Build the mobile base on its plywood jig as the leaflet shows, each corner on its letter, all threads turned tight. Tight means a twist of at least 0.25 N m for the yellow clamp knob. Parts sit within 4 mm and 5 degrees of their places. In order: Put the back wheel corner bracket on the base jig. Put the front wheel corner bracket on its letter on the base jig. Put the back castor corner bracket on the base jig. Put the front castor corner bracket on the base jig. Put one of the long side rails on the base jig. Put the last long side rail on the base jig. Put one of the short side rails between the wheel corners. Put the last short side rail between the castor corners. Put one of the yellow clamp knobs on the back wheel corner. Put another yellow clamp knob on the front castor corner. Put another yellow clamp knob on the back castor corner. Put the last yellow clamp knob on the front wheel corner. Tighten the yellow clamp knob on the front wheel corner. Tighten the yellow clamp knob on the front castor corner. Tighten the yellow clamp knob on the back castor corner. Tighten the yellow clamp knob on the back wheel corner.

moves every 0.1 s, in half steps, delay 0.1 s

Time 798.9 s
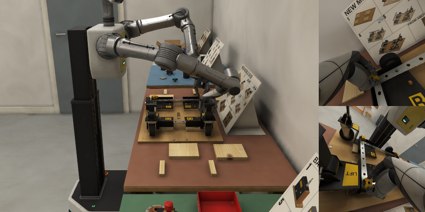C519 R554652652500600500417500555019t515530634i527564635m507567635r489545561e504569618 L556651739500600500400500492012t516466635i526443635m506433636r489454560e528544803

Rt503529490r500501499 Lt504467487
R493498496498504501500t503530489i496485494m499484493 Lt504467487
Rt503530489i495485495 Lt504467487
Rt503531489 Lt504467487
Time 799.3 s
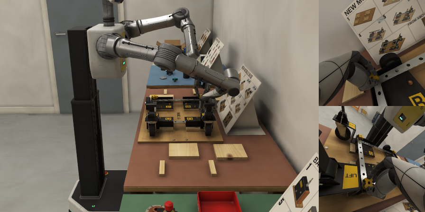C519 R554652652500600501418500558018t515531634i527564635m507564635r489546560e503569616 L556651739500600500400500492012t516466635i526443635m506433636r489454560e528544803

Rt503531489i496484494m499488494 Lt504467487
Rt503531489i496484494m500488495 Lt504467487
Rt502524493i497488496m500491497 Lt503475491i497509496m500514494
Rt501508499i498496499m501503502 Lt501491498i499503499m500505499
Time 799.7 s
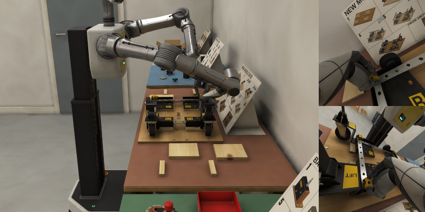C519 R554652652500600500419500558014t515531634i527564636m506557632r489546560e503569616 L556651739500600500400500492012t516466635i526443635m505433636r489454560e528544803

Rt500499500i499500500m500506503 Lt500501500i500499500m500499500
Ri499500500m500507502
Rt500499500i499501500m500507502 Li500498500
Rt500499500m501507502 Lt500500499m500498500
Rt500497499i499503499m501510502 Lt500502499i500497500m500496500
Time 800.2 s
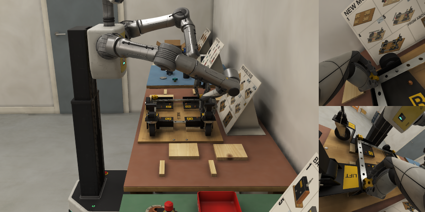C519 R554652652500600500419500559017t515529634i528566636m506559632r489546560e503569616 L556652739500600500400500492015t515469635i527442635m505432636r489454560e528544803

Rt499494499i500509499m501517503r500499503 Lt499505499i501490500m501492500r500501503
Rt499491499i500514499m501520503r500499506 Lt499508499i500483500m502488500r500502506
Rt498488499i500518499m502524503 Lt498511500i500480500m502487500r500503507
Rt499493500i498512500m502529503r500499506 Lt498515500i497477500m501490500r500502507
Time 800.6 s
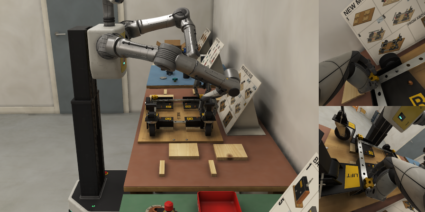C519 R554652651500600500420500559030t514523634i527574635m506564632r489546563e503569616 L556652739500600500400500493025t515471633i527434634m506425635r489455563e528544804

Rt500498501i498504501m503527501r500499505 Lt497517500i498489501r500501505
Rt500503501i499498501m500504500r500498504 Lt498513500i499497501m500499500
Rm499493500r500499503 Lt500500501m500501500r500500502
Rm499488501 Lt501494501m500502500
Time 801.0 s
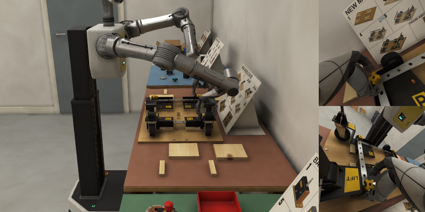C519 R553651652500600500419500559056t513517634i526584635m508595635r489544570e502569616 L556652741500600500400500493057t512488633i525415635m507415635r489457570e528543804

Lm500502500
Rm500497500 Lt501496500
R497496503
hold
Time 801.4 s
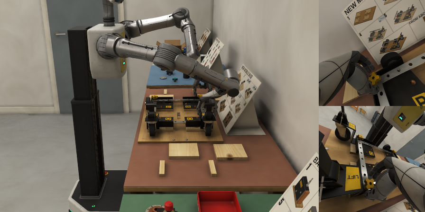C519 R553652651500600500419500559048t513519634i526583635m507583636r489544571e502569616 L557652741500600500400500493049t513482634i525417635m507417635r489457571e528544804

R499490502 L499492502
R499482502 L498482501
R496468501 L498468501
R497460503 L496460501
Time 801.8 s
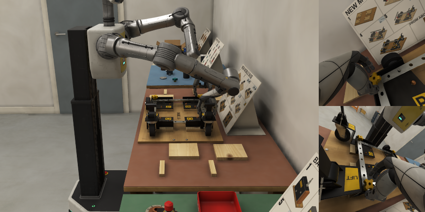C519 R553650651500600500419500559047t513519634i526583635m507582635r489544571e502568616 L557650741500600500400500492048t513482634i525417635m507417635r489457571e528542805

R499462502 L496464501
R499472502 L499474502
R498484501 L501486502
L499494502
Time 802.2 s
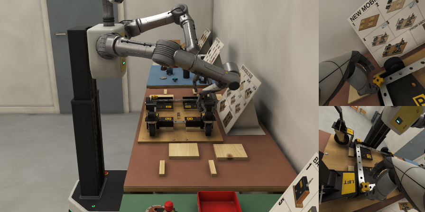C519 R553643651500600500419500559047t513519634i526583635m507582635r489544571e501564614 L557643741500600500400500492048t513482634i525417635m507417635r489457571e527537806

hold
R497498503
R497496503t500498500i500502500m500502500 L496496501t500502500i500498500m500498500
R497486503t499495500i500505500m500505500 L497488503t499505500i500495500m500494500
R498472501t499492500i500508500m500509500 L497474503t499508500i500492500m500491500
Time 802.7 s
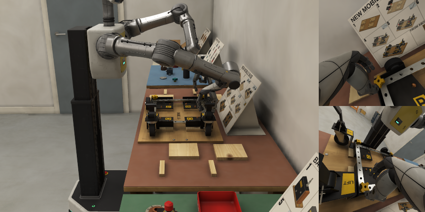C519 R553643651500600500419500559048t513519634i526583635m507583635r489544571e501564614 L557643741500600500400500493049t513482634i525417635m507417635r489457571e527537806

R495446497499500498500t498490500i500510500m500510500 L496448507498502499500t498510500i500490500m500489500
R493424492499496498500t498489500i500511500m500511500 L494424514498504499500t498511500i500489500m500489500
R487408477500492494500t498489499i500511500m500511500 L488410529497508497500t498511500i500489500m500489500e468438547
R482408462500488492500t498489499i500511500m500511500 L484406545496512493500t498511499i500489500m500489500
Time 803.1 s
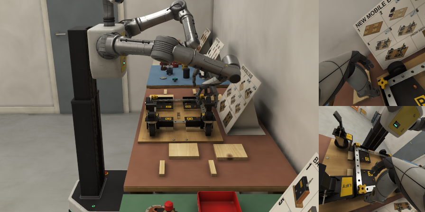C519 R553633650501600500419501558070t512508634i526594636m507594635r489544571e499559613 L556634742501600499400501494071t512492634i525406635m507405635r489457571e524531810

R476414442498482488500t498489499i499508500m500511500 L479414563493518490500t498511499i500490500m500489500
R473424431498478486500t498489499i499508500m500511500 L475424577492522488500t498511499i500490500m500489500
R472438427498478486500t499492499i500504500 L475440583492522488500
R473450431497478489500i500503500 L475452577493520490500i500497500
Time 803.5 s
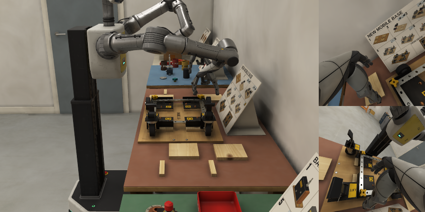C519 R549616639510600500413509548097t509494633i525607636m507608635r489544571e489549606 L553616753508600495400508506099t509507634i526391635m507391636r489457571e513518829

R479466446497484490500i500504499 L480468558495516491500i500499500
R485478465496488493500t500499500 L486480538496510495500
R493492483e496492499 L495492518499506498500
Re506494505 L498498507500502500500
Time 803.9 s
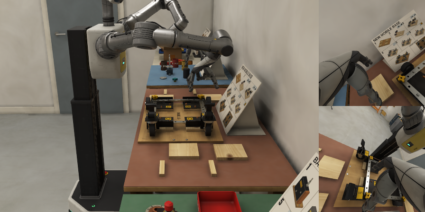C519 R545608627518598500408517536104t509490633i525612635m507612635r489544571e481544601 L549608766513598489403515517104t509510633i526388635m507387636r489457571e501516849

L499500502
R498498501
hold
hold
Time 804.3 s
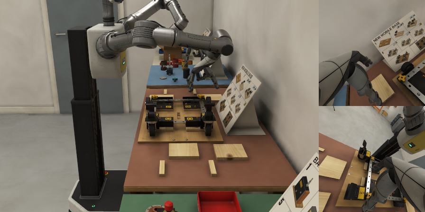C519 R545608626517598499408517536104t509490633i525613635m507612635r489544571e481543601 L550608766513599489403515518104t509510633i526388635m507387636r489457571e501516849

hold
hold
hold
hold
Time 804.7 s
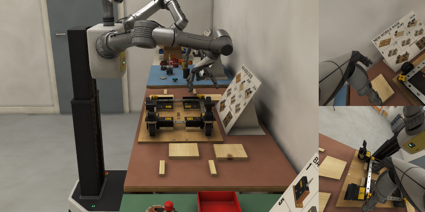C519 R545608626517598499408517536104t509490633i525613635m507612635r489544571e481543601 L549608766513599489403515518104t509510633i526388635m507387636r489457571e501516849

hold
hold
hold
hold
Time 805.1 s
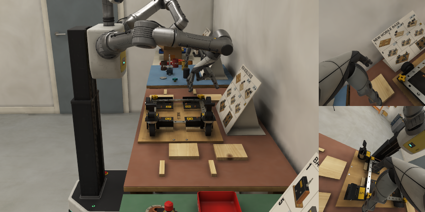C519 R545608626517598499408517536104t509490633i525613635m507612635r489544571e481543601 L549608766513599489403515518104t509510633i526388635m507387636r489457571e501516849

hold
hold
hold
hold
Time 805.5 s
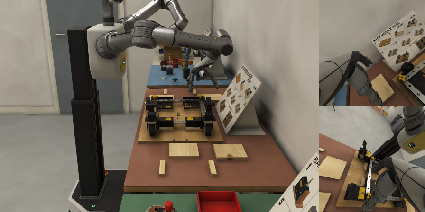C519 R545608626517598499408517536104t509490633i525613635m507612635r489544571e481543601 L549608766513599489403515518104t509510633i526388635m507387636r489457571e501516849

done
